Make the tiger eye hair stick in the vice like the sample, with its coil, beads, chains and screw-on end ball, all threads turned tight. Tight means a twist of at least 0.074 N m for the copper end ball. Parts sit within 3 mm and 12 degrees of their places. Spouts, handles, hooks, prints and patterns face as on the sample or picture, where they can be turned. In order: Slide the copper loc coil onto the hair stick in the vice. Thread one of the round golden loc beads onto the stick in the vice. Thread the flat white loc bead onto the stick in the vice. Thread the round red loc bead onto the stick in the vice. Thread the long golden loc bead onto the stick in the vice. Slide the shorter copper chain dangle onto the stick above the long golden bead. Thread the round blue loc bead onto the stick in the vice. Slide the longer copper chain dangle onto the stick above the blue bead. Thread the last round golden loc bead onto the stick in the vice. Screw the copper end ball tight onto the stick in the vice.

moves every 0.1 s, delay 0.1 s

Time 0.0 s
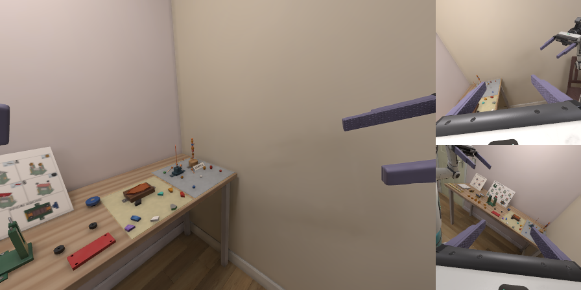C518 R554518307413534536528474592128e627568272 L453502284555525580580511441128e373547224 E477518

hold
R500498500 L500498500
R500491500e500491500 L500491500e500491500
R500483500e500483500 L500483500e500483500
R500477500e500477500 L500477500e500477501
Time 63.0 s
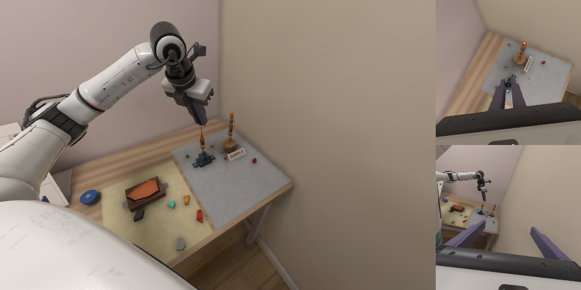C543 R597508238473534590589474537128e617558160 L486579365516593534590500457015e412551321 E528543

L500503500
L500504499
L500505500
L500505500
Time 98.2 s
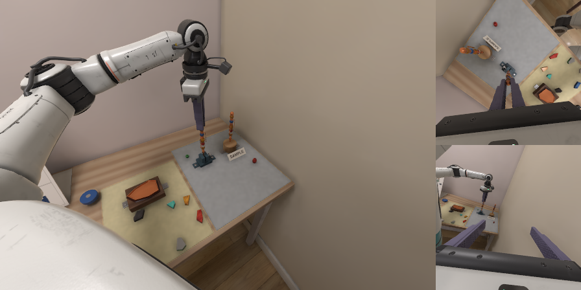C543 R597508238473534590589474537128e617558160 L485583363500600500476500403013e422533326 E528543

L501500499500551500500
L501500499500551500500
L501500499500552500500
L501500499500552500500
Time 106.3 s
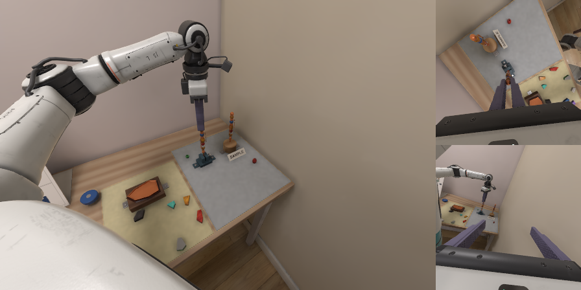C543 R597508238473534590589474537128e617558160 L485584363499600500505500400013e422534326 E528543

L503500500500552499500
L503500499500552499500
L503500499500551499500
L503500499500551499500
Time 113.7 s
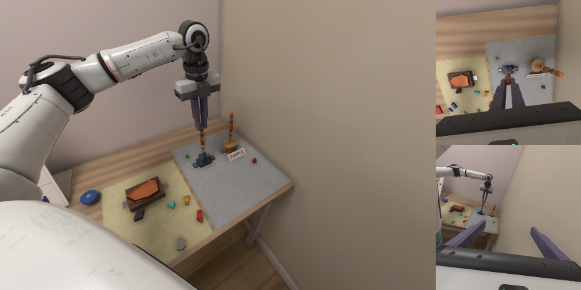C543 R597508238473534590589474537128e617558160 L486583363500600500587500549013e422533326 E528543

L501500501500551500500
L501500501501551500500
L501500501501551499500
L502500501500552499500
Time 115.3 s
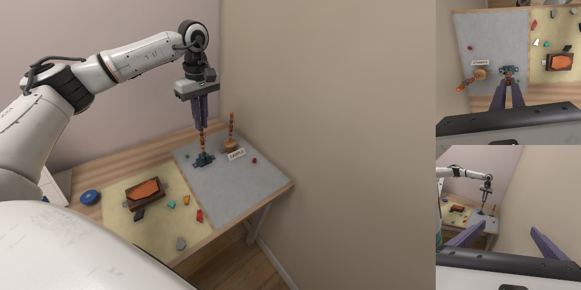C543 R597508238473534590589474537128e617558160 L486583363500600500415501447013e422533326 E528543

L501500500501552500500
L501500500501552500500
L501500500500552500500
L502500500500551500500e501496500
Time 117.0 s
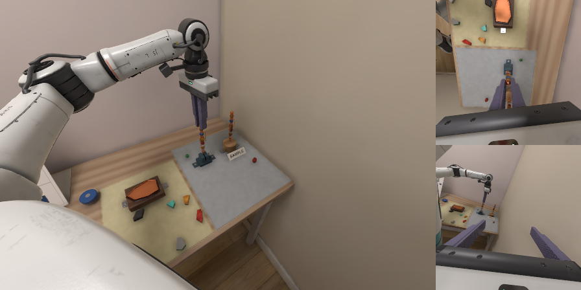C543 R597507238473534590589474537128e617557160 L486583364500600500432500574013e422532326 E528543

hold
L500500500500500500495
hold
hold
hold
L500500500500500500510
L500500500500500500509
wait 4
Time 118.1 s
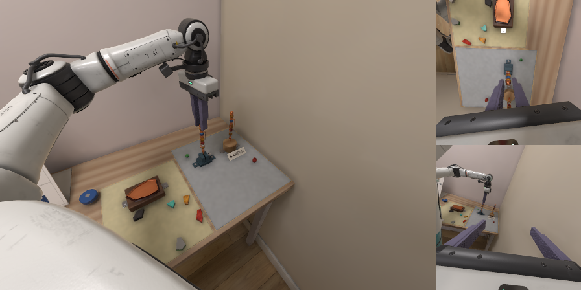C543 R597507238473534590589474537128e617557160 L486583364500600500432500574022e422532326 E528543

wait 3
L500500500500494500500
L500500500500473500500
L500500500500452500500
L500500500500442500500
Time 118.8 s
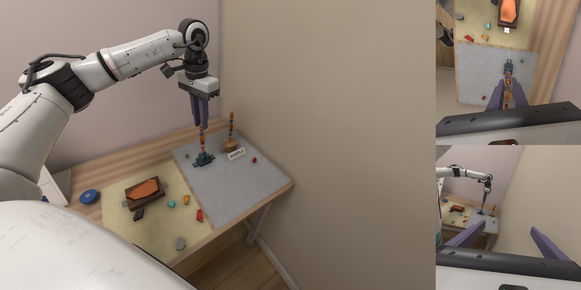C543 R597507238473534590589474537128e617557160 L486583364500600500421500561022e422532326 E528543

L500500500500440500500
L500500500500440499500
L500500500500441499500
L500500500500441500500
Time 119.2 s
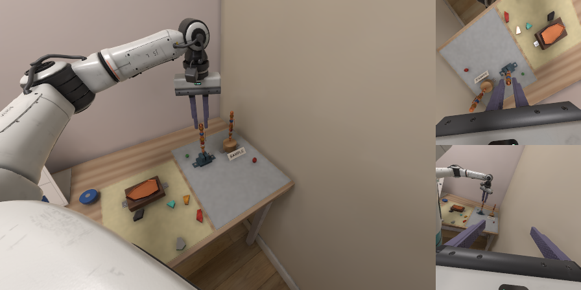C543 R597507238473534590589474537128e617557160 L485583364500600500403500477022e422532326 E528543

L500500500500440500500
L501500500500440500500
L500500500500441500500
L500500500500441500500
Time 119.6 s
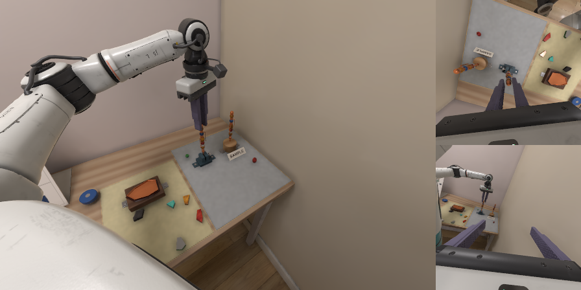C543 R597507238473534590589474537128e617557160 L486583364500600500457500410022e423533326 E528543

L500500500500440499500
L500500500500440499500
L500500500500446500500
L500500500500468500500
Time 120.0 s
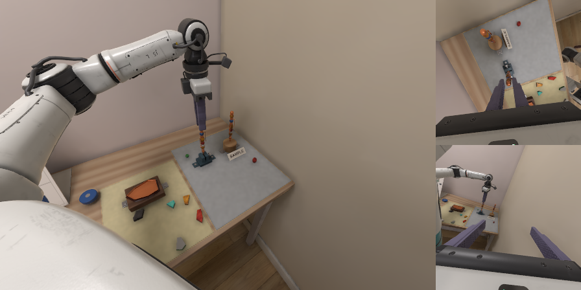C543 R597507238473534590589474537128e617557160 L486583364500600500544500410022e422533326 E528543

L500500499500489500500
hold
L500500500
hold
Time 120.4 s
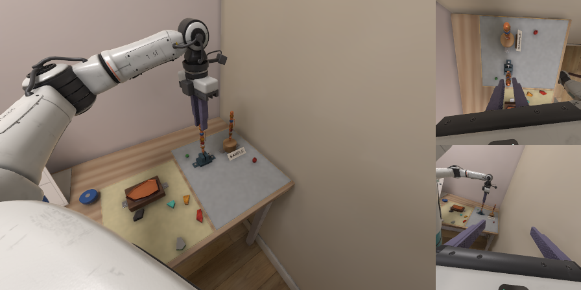C543 R597507238473534590589474537128e617557160 L486583363500600500568500427022e422533326 E528543

hold
L500500500500500500493
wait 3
L500500500500500500494
hold
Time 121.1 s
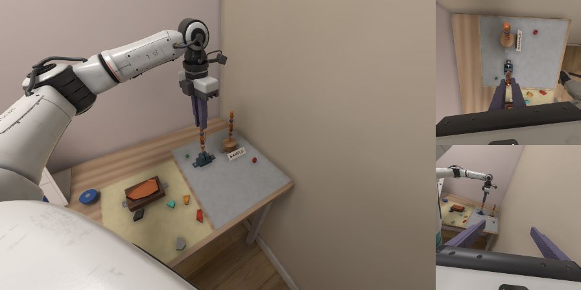C543 R597507238473534590589474537128e617557160 L486583364500600500568500427014e423533326 E528543

L500500500500500500495
hold
L500500500500500500495
L500500500500500500504
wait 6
L500500500500502500500
L500500500500508500500
L500500500500500500500
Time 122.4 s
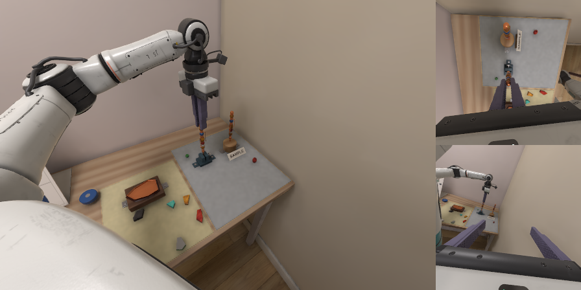C543 R597507238473534590589474537128e617557160 L486583364500600500566500425013e423533326 E528543

hold
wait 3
L500500500500500500510
L500500500500500500509
hold
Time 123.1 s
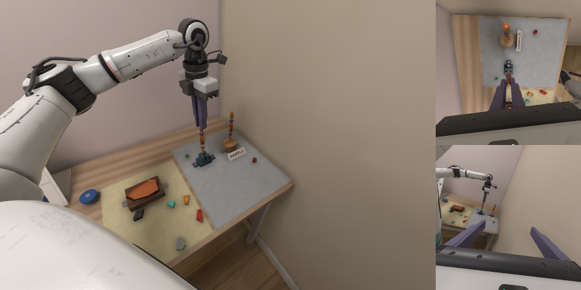C543 R597507238473534590589474537128e617557160 L486583364500600500567500426013e423533326 E528543

hold
hold
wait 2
L500500500500498500500
hold
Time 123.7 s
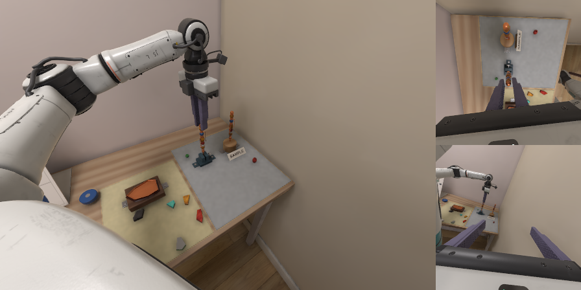C543 R597507238473534590589474537128e617557160 L486583364500600500567500426022e423533326 E528543

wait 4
L500500500500500500493
hold
hold
L500500500500500500494
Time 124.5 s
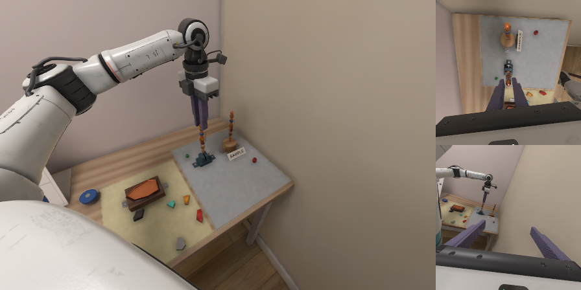C543 R597507238473534590589474537128e617557160 L486583364500600500569500427015e423533326 E528543

hold
hold
hold
L500500500500500500495
L500500500500500500504
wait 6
L500500500500502500500
L500500500500506500500
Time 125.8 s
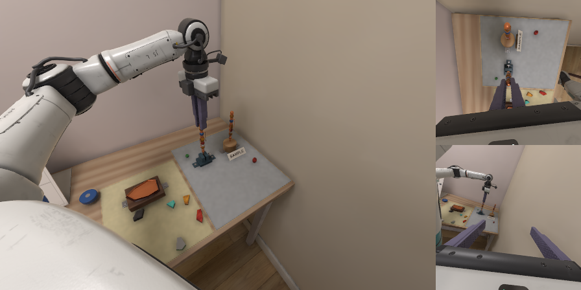C543 R597507238473534590589474537128e617557160 L486583364500600500568500427013e423533326 E528543

L500500500500500500500
hold
hold
hold
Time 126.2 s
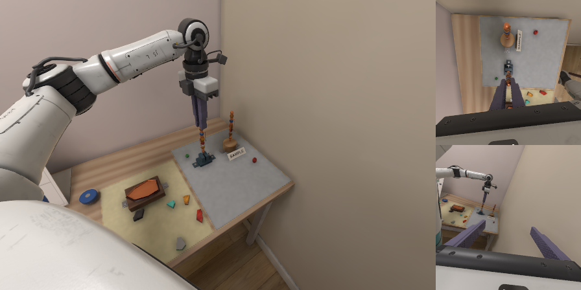C543 R597507238473534590589474537128e617557160 L486583364500600500568500426013e423534326 E528543

hold
L500500500500499500510
L500500500500499500509
L500500500500500500500
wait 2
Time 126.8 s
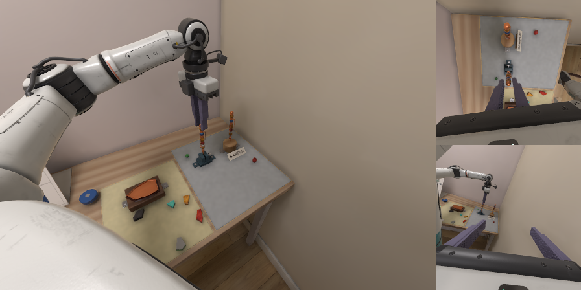C543 R597507238473534590589474537128e617557160 L486583364500600500568500427022e423534326 E528543

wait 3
L500492499502500499523
L499484497504500499500
L496479492506500498500
L494478485507500497500
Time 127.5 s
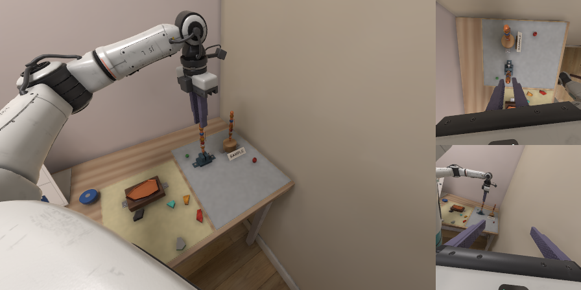C543 R597507238473534590589474537128e617557160 L485578362501600504568502427030e421532326 E528543

L492481478507500497500
L491486474506500498500
L490492472505500498500
L490496473504500498500
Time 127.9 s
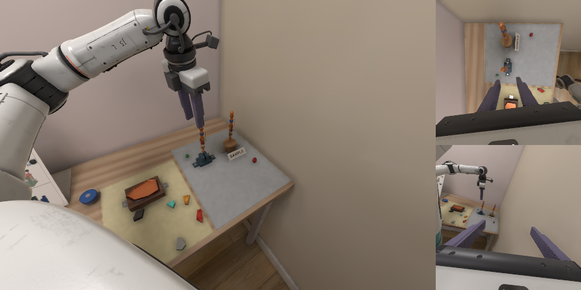C543 R597507238473534590589474537128e617557160 L482571353505599515568508427045e412531322 E528543

L492498478503500499500
L495499485502500499500
L497500492
hold
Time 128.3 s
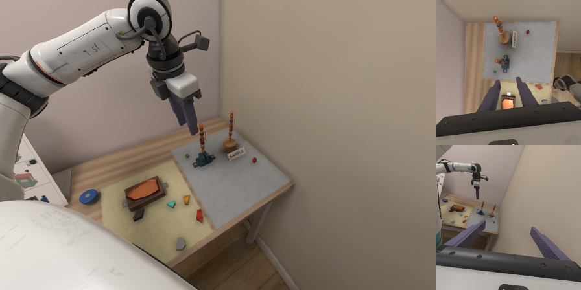C543 R597507238473534590589474537128e617557160 L478570344508598521568510428045e404531318 E528543

hold
hold
hold
hold
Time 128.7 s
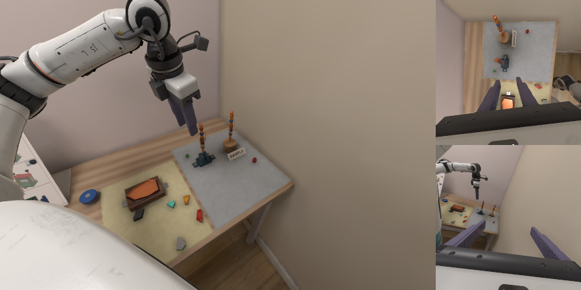C543 R597507238473534590589474537128e617557160 L478570344508598520568509428045e404531318 E528543

hold
hold
hold
hold
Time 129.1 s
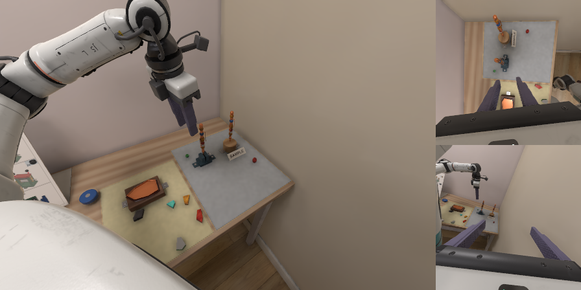C543 R597507238473534590589474537128e617557160 L478570344508598520568509428045e404531318 E528543

hold
hold
hold
hold
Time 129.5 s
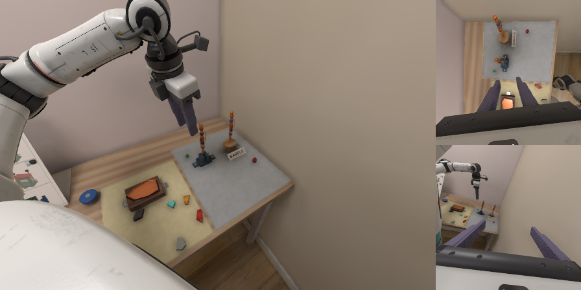C543 R597507238473534590589474537128e617557160 L478570344508598520568509428045e404531318 E528543

done
